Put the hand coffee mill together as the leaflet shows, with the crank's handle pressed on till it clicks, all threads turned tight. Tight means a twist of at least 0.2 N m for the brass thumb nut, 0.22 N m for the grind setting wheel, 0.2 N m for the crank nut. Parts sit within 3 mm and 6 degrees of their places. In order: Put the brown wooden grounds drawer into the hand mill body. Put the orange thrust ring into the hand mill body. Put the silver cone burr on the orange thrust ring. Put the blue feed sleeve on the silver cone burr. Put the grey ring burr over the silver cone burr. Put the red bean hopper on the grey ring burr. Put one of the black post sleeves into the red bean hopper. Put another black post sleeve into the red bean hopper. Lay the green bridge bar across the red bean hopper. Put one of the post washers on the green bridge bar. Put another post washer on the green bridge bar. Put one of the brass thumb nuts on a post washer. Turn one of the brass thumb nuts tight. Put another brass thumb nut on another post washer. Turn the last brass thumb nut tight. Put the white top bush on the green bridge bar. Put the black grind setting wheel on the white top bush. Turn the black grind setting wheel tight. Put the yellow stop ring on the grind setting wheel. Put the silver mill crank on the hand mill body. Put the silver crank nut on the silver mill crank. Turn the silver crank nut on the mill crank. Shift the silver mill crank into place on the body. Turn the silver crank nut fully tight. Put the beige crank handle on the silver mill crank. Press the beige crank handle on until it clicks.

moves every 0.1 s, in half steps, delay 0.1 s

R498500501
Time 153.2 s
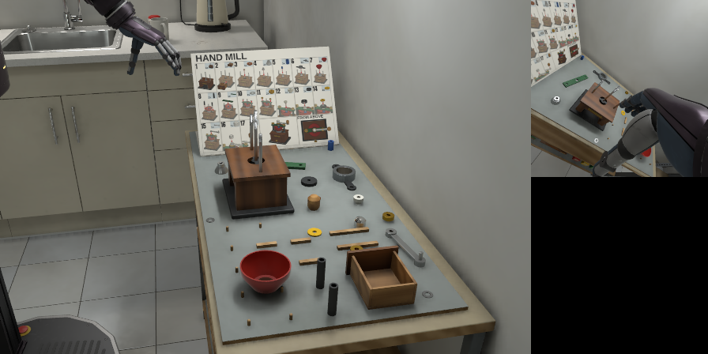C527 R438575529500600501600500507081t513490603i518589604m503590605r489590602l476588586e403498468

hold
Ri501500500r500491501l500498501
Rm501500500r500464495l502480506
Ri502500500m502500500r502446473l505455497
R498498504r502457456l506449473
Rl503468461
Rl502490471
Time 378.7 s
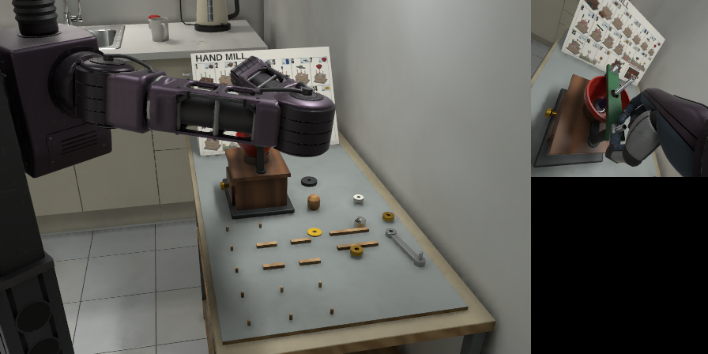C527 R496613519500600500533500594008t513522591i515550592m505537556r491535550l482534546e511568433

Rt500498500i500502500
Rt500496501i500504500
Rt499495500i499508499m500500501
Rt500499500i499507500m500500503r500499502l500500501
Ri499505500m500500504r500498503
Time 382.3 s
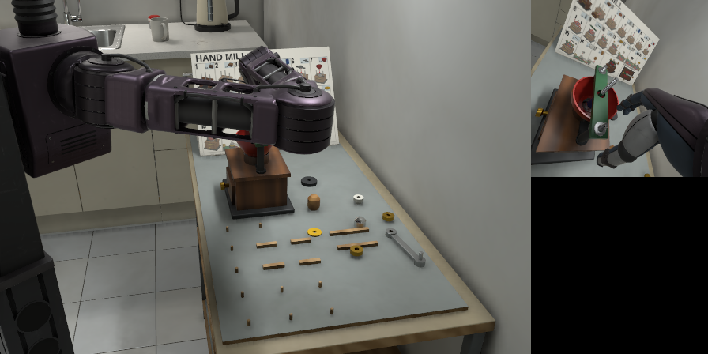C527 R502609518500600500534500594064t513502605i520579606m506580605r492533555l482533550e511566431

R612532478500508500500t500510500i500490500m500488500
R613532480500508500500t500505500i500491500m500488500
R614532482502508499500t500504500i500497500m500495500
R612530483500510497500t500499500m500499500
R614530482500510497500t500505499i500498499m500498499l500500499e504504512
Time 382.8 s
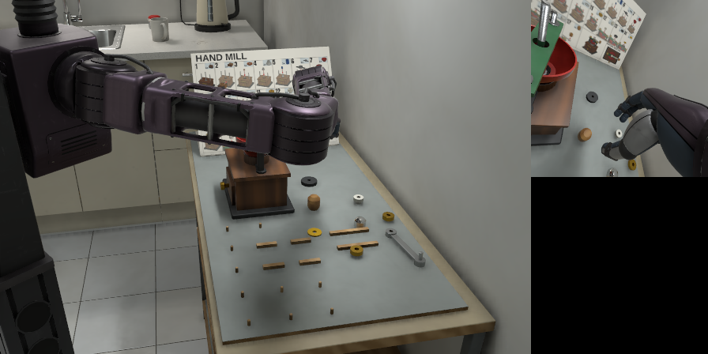C527 R532617513499600500541500591042t513512605i520567606m506566606r492533555l482533550e509568427

R613532480499508498500t500502500i500497500m500498500l501500500
R613534480499508498500t500503500i500498500m500497500
R608540481499508498500t500499500m499500500
R599554485502508499500t500499500i500499500
R586570487502506499500m500501500
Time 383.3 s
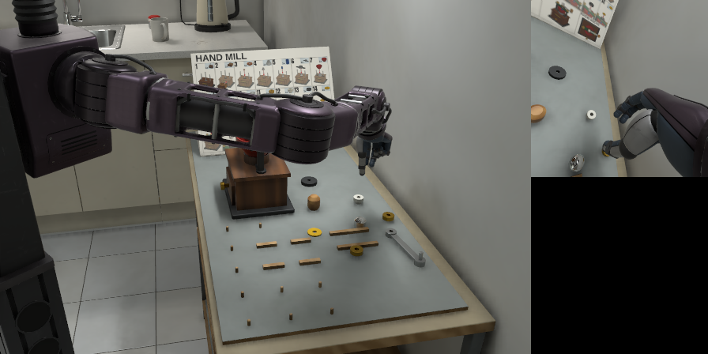C527 R556625509499600500546501589037t513515605i520565606m505564605r492533555l482533550e510571432

R564588490500506497500
R540598494
R518586497
R503564500
R498532501
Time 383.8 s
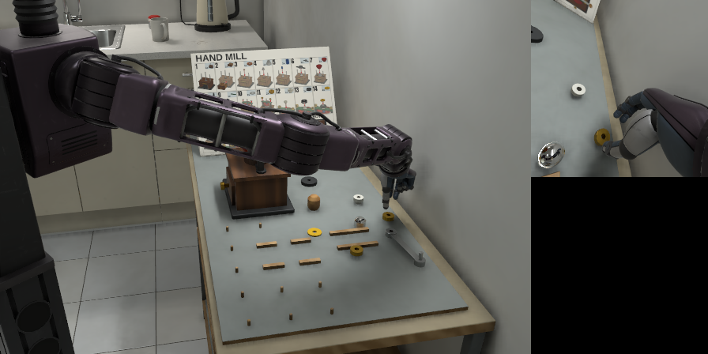C527 R569647507500600500549500587038t513514605i520564606m505564605r492533555l482533550e509583446

R496512501
hold
hold
hold
R497510500
R498522497
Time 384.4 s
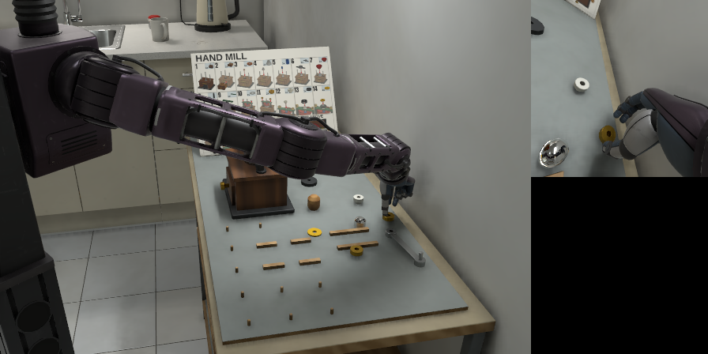C527 R569649507500600500549500587038t513514605i520564606m505564605r492533555l482533550e509585447

R495528496
R496526498
R497516500
hold
hold
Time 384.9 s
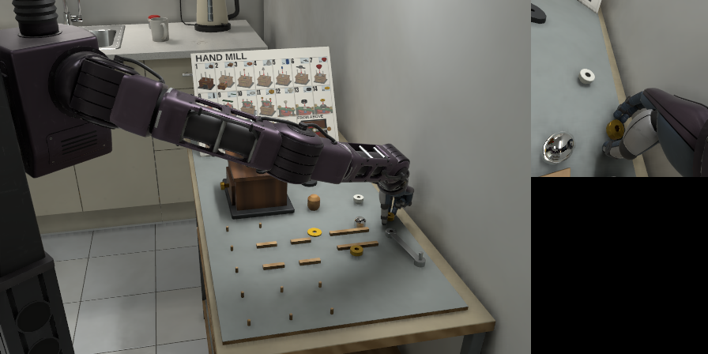C527 R569655506500600500549500587038t513514605i520564606m505564605r492533555l482533550e508588449

Rt500505500i500494500m500495500
hold
Rt500505500i500494500m500495500
Rt500505500i500494500m500495500
Rt500505500i500494500m500495500
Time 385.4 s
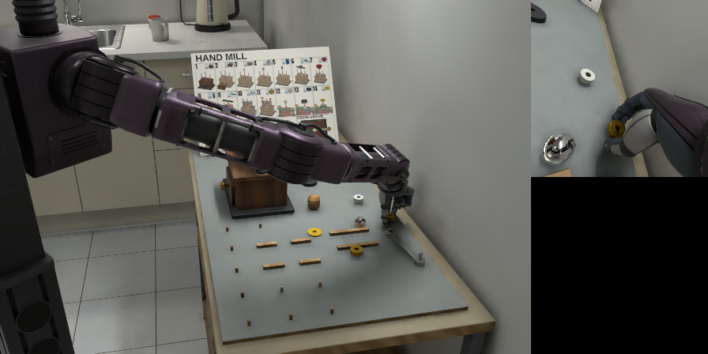C527 R569655506500600500549500587027t513519605i520558606m505559605r492533555l482533550e508588450

Rt500505500i500494500m500495500
Rt500501500i500498500m500499500
Rt500506499i500497499m500498499
Rt501511497i499495498m500497498r500501498l500500498
Rt501514496i499493498m500495498r500500497
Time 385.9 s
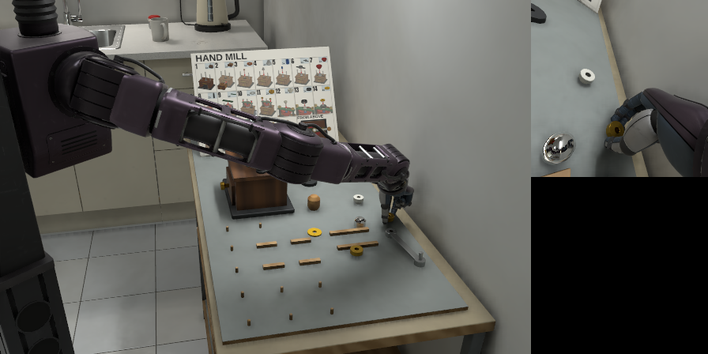C527 R569655506500600500549500587022t512521605i520554606m505556605r492533555l482533550e508588449

hold
Rt501513497i499492498m500493498r500500498l501500498
Rr500500498
Rr500500498l500500498
hold
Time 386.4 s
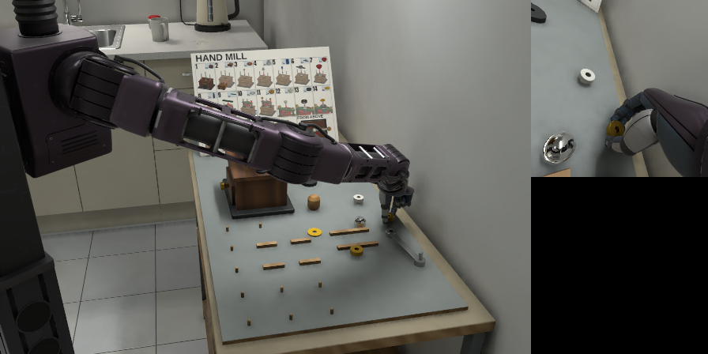C527 R569655506500600500549500587020t513522605i520553606m506555605r492533551l483533547e508588449

Rm499494498r500500498l500500498
R497484500
R496460501e512472482
R481438508500492500500r500501498l500501499
R453428523500478500500
R425428540500462500500
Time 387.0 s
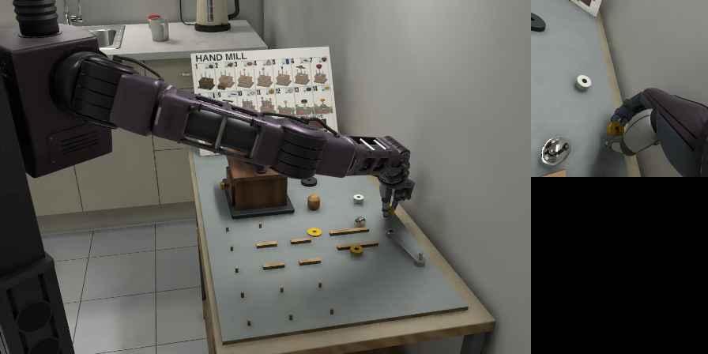C527 R568649507500600500548500588020t513522605i520553606m505555605r492533549l482534544e509584446

R411432547500454500500
R406438551500452500500m500495498r500501499l500501499
R404440552501452502500
R404438552501452502500
R404438552501450502500e506476513
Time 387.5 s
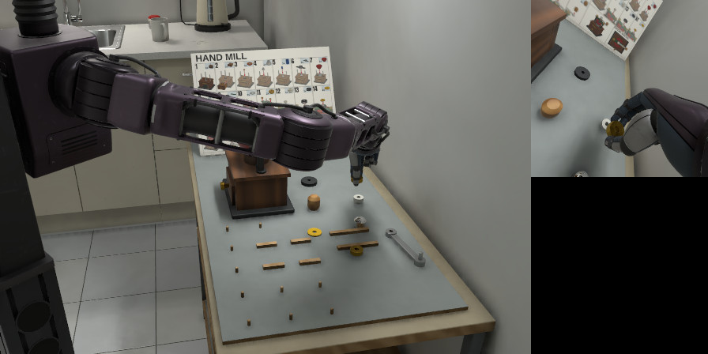C527 R548633517501600500515500599020t513522605i520553606m505555605r492535547l482535543e511577440

R403438553500450500500r499501500
R401440554500450500500
R403440553498450501500
R404440552500450503500
R407438552501450502500
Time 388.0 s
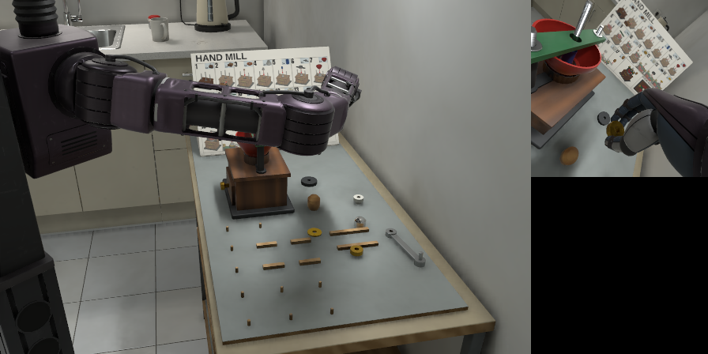C527 R526619529501600500475500597020t513522605i520553606m505555605r491536547l482535543e512572445

R406442551501452502500
R404440552500452500500e498478564
R404440552500452500500e495474567
R406442551500452500500e492464576
R408448550500454500500e489452571
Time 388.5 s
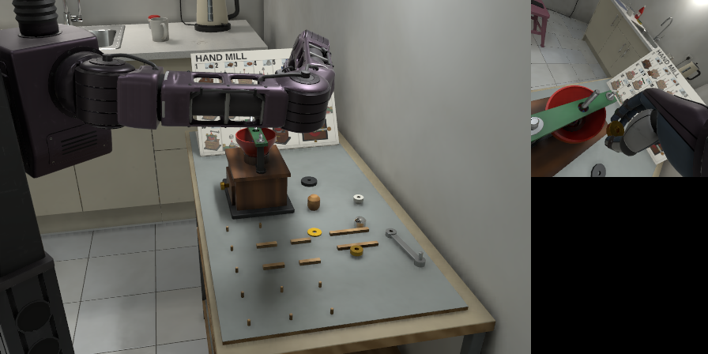C527 R501604543500600500435500576020t513522605i520553606m505555605r491536547l482535543e511566463

R427468539500464500500
R456500524500478500500e492482535
R481520508
hold
hold
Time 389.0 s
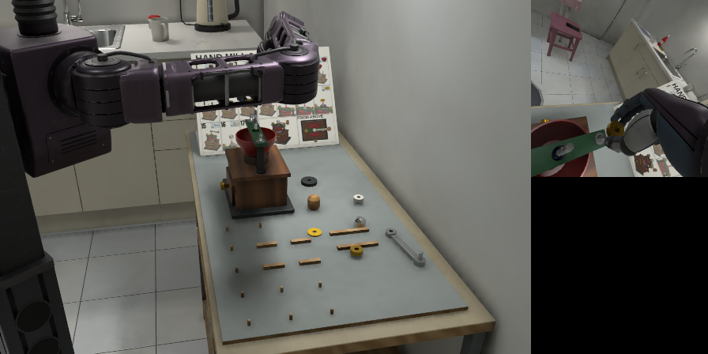C527 R489600549500600500420500561020t513522605i520553606m505555605r491536547l482535543e509561472

hold
hold
R497502500
R499506498
R499508498
R499510498
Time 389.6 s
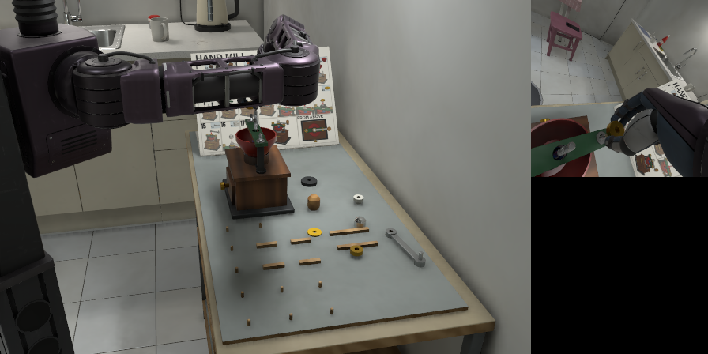C527 R489602549500600500421500561020t513522605i520553606m505555605r491536547l482535543e509562472

R499510498
R499510498
R499508498
R499508498
R497508500
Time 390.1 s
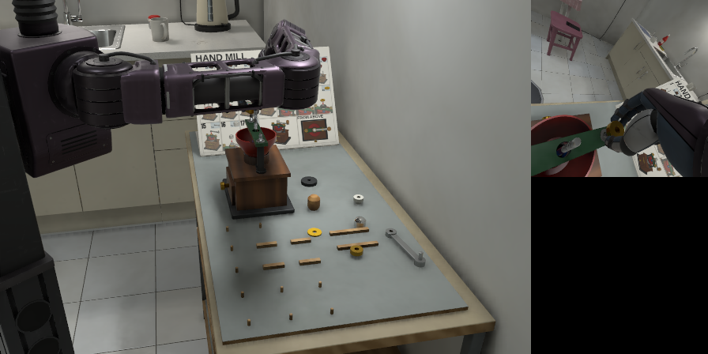C527 R490604549500600500421500561020t513522605i520553606m505555605r491536547l482535543e509564471

R497508500
R496510501
R496510501
R497510500
R497510500
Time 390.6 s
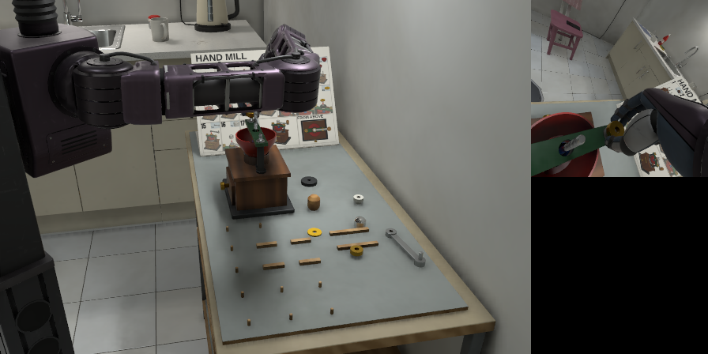C527 R490607548500600500421500561020t513522605i520553606m505555605r491536547l482535543e509565471

R497508500
hold
R497498500
hold
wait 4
R498498501500546500500t502516496i498491497m501494498
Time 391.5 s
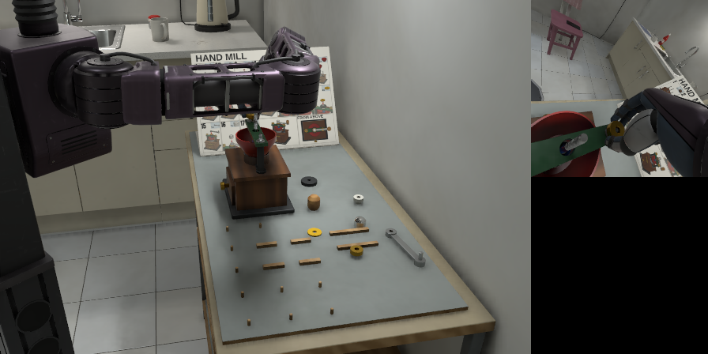C527 R490608548500600500421500561020t512522605i520553606m505555605r491536547l482535543e509566471

R500498500499592498500t503518495i498490497m501493498
R500498500502616499500
R500498500502612499500i498489496
R500500500500610500500m499491497
R502500499500610500500
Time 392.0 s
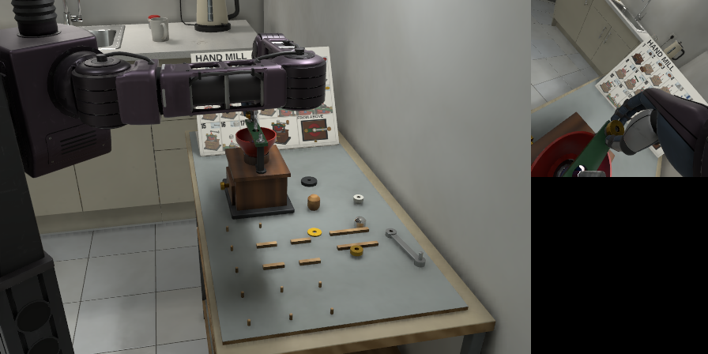C527 R490608549500600500473501596019t513523605i520554606m506556606r491536547l482535543e511560462

R502500499502616499500
R502498499500622497500e485472559
R499498498499626498500e472438585
R499498498499626498500e449398606
R500498497499626498500t500516495i498487496m500492497e423374617
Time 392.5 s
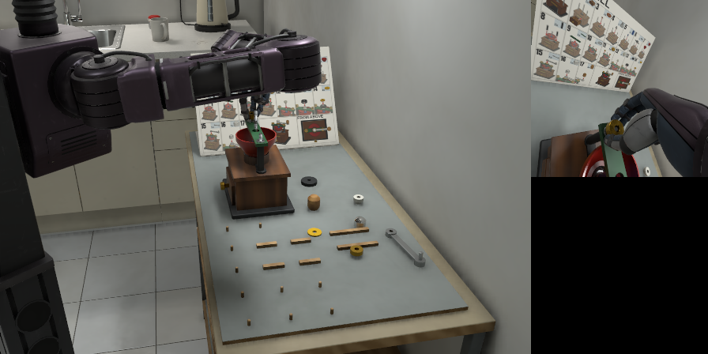C527 R490608549499600500562501578019t514523605i520555606m505556606r491536547l482535543e509554472

R502498496499622496500e403378613
R501496494499604496500t500509497i499493498m500496498e407408591
R501496494500566497500t500502500i499500500m499500500e437450556
R501498494500508500500t500499500i500503500m500503500e472466512
R501498494498444501500t500498500i500505500m500505500e508474470
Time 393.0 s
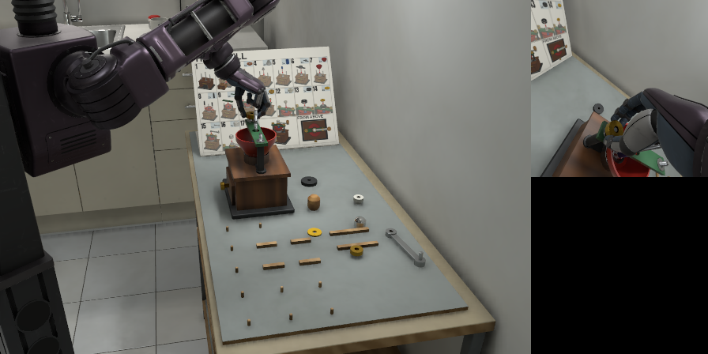C527 R490608549500600500600500501022t514520605i520555606m505555605r491536547l482535543e489529494

R499500498498396501500t499496499i500508499m500507500r500500501l500500501
R496500501500374503500t498497499i500506500m500505500r500500503l501498502e570520405
R494500502500370503500t498498499m500502500r500499503l501498505e578544392
R496500501501370502500t499500500r500499505l500499503
R497500502503380500500t499501500i500499500l500500502
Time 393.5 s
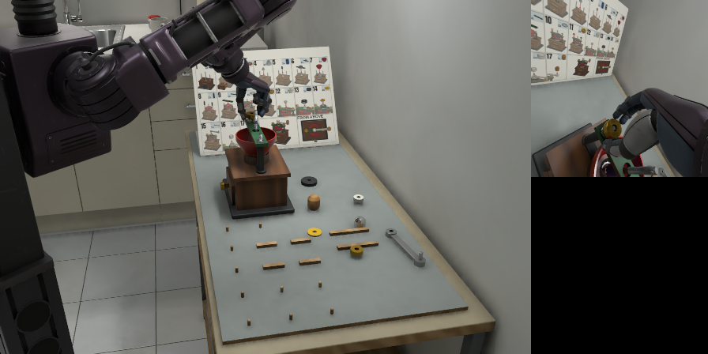C527 R490608548500600499566501575034t513516604i520562606m505562605r491535550l482533546e502533475

R494498502503398500500i500499500r500500503l500500501e516502450
R492498503501414502500l500500501
R495496503501424502500r500500502l500500501e507506483
R498496504503428500500l500500501e524548476
R497498502503426500500l501500501e535588473
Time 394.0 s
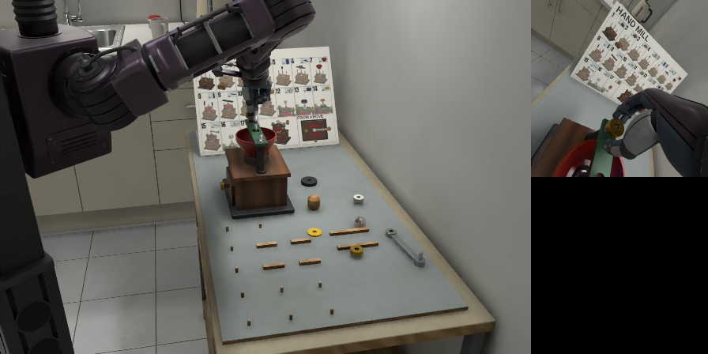C527 R490608549500600499496501600032t513517604i520561606m505562605r491534554l481533548e506536467

R497500500501424502500r500499501l501500501e532608483
R496500498500416500500t500505500i500494500m500495500l501499501
R494500499500404500500
R493498500501410502500i500494500m500495500l500500501
R494498502501440502500t500504500i500499499m501500500
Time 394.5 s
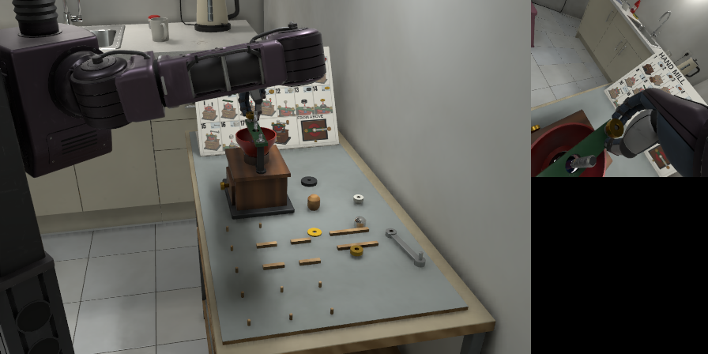C527 R490608548501600499440501580025t513520604i520558606m505558605r491534556l482533550e510553467

R497498500502494499500t500499500i500498500m500499500
R499500498500554497500t500506499i499496499m500497499r500500499l500500499
R499500498500592497500t500512497i499492498m499494498r500500497l500500498e505444458
R500500500499598498500t501516495i498491497m500492497l501500498
R500498500500590500500t502514496l501501498e488418489
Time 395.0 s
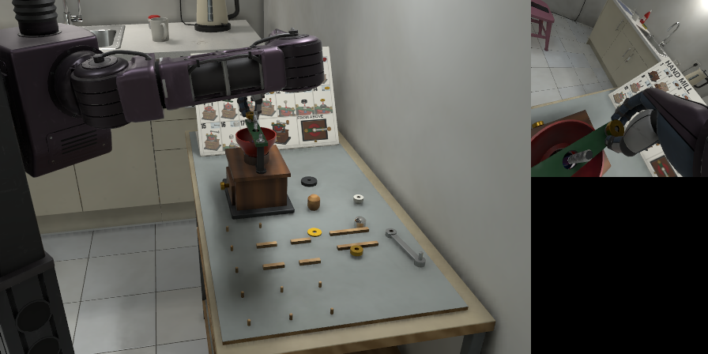C527 R490608549501600499445501583021t513523604i520555605m505557605r491534555l482533549e510553466

R500500500500586500500t502514496i498490497m500490497r500500498l501501498e487438499
R499500498502584499500m499491497r500500498e496480501
R499500498502586499500r500500498l500500498e503520505
R502498499502598499500r500500498l500500498
R502498499500612497500e488502552
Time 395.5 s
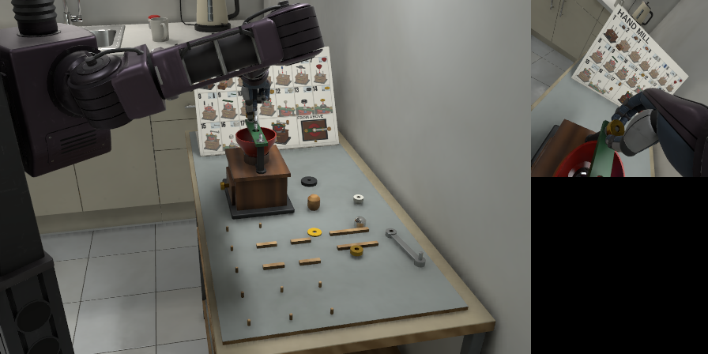C527 R490608549499600500520500598020t513523604i520555605m505556605r492534551l482534546e509545466

R502498499499620498500r500501498l500500498e467468582
R499498498499626498500e443432600
R500498497499626498500e417412611
R502498496499624496500t499512497i499492498m500494498r500501498l500501499e398414612
R502496496499602496500t499514496i499491498e416446585
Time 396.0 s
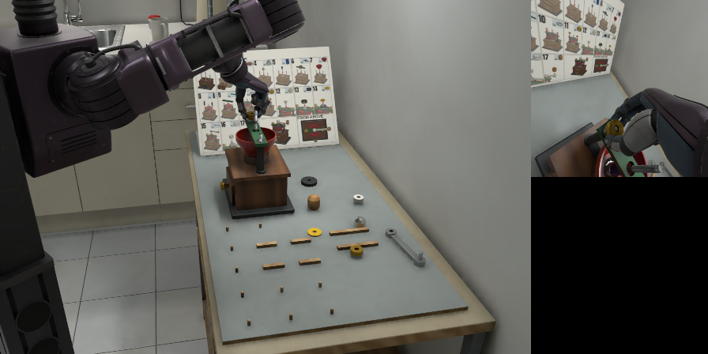C527 R490608549499600500589501546019t514523604i520555605m505555605r492534549l482534544e499535484

R499496496500558497500t499516495
R499498496500522500500r500501499
R501498494t501516495
hold
R498498497500500500500
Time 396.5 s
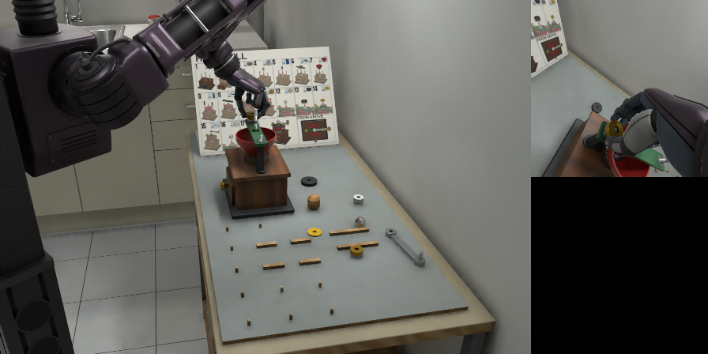C527 R490608549500600500600500501019t513522604i521554605m505554605r492536547l482535543e488528495

hold
hold
hold
R499498496501502502500t501515496i498493498e497496500
R500498497501496502500t500507498i499497499m500498499e496490498
R500498497501456502500t500499500i500501500m500501500e512484475
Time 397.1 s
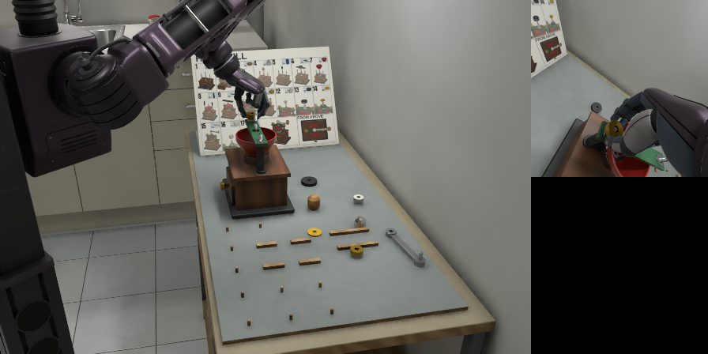C527 R490608549501600500600499500019t513522604i521554606m505554605r492536547l482535543e487528495

R500500497498410501500t500498500i500503500m500503500
R498500497500380503500t500496500i500505500m500505500e573518408
R496502498500372503500t498496500i500507500m500506500r500499502l500499502e588550392
R496500501500370503500t499497500r500498505l501498503
R497500502501374502500t499500500r500500504l501499504e557548404
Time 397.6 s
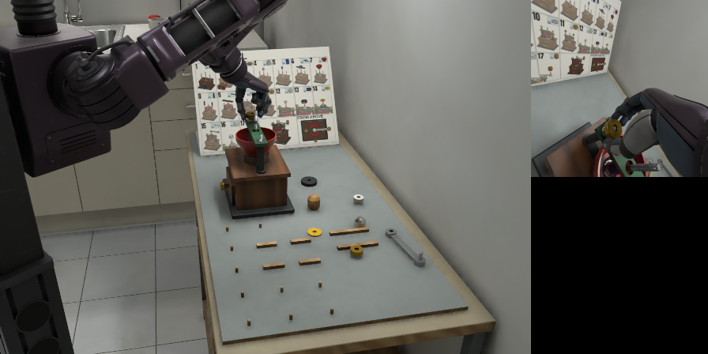C527 R490608548500600499579501561029t513517604i521559606m505559605r492536547l482535543e498529482

R492498503501388502500t500501500i499501500r500499502
R493498500503406500500r500500502l500500502
R496496501503418500500
R497498502503422500500m501500500r500500502l500500501e517532476
R496498505501422502500r500500502l500500501e527574479
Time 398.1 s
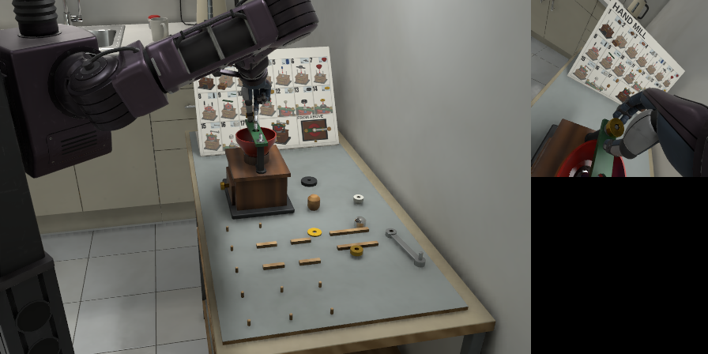C527 R490608548500600499505501600032t513517605i520562606m505561605r492534552l482533548e506535468

R497500502501422502500l500500501e530606484
R496498498501416502500t500505500i500494500m500496500r500500502l500500502
R496498498501404502500
R494498499501406502500t500505500i500494500m500496501
R494500502501436502500t500504500i500494500m500496500
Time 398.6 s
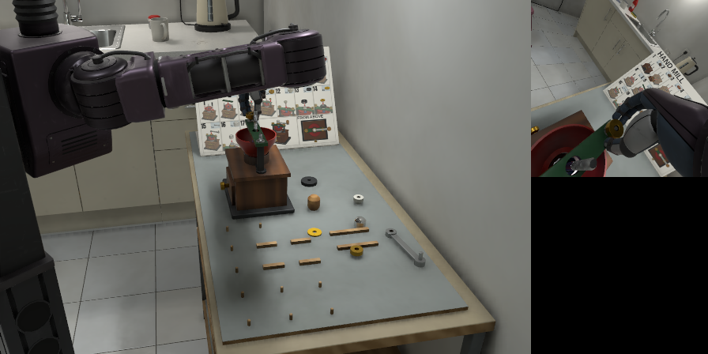C527 R490608549500600499442501581026t513520605i520558606m506559605r492534555l482533550e510554467

R496500501502486499500t500499500i500499500m500495500
R497500500500550497500m500494500
R499500498499590496500t500504499i500497499m500499500e506448457
R499498498499600498500t500511498i499492498m499497498r500500499l501500499e499426464
R500498500500590500500t501516496i499490497m499493496r500500497l501500498
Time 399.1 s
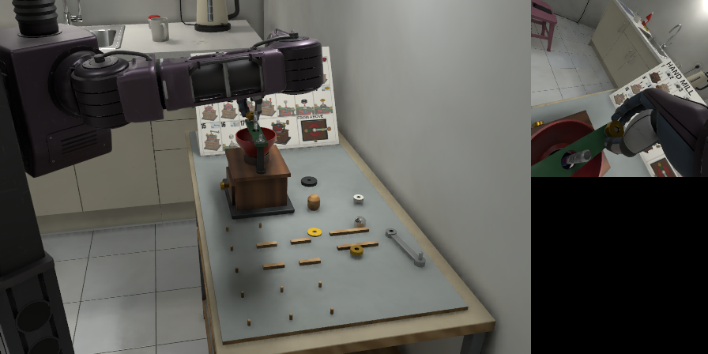C527 R490608549501600499450501587022t513521605i520555606m506556606r492534555l482533550e510550465

R500500500502584499500t502517495i498489497m499490495e482420503
R499498498502584499500m500490496l500500498
R499498498502584499500i498490497m500491497r500500498l500500498
R502498499500590500500r500500498e488482525
R502498499502602499500i498489497r500500498l500500498
